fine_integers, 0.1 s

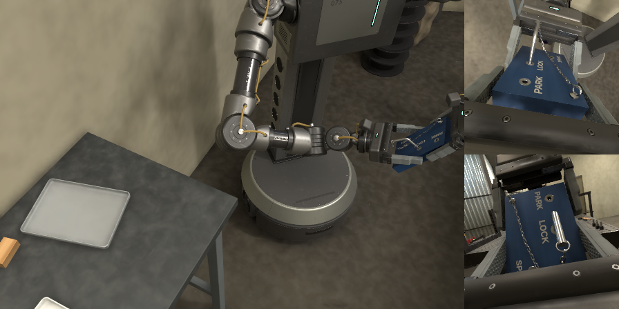R 549 15 167, 58 77 26, 80 -60 -1, 100. L 566 37 200, -29 -37 -88, -80 60 1, 110. Camera 1132 -673 1047, -61 18 -77, 29 96 0
54937,1550,16688,-14106,-6986,-18308,9995,56555,3729,19979,12008,-24059,2905,11000

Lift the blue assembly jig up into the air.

54865,1578,16970,-14010,-6946,-18365,8996,56495,3750,20140,12009,-24067,2919,7000
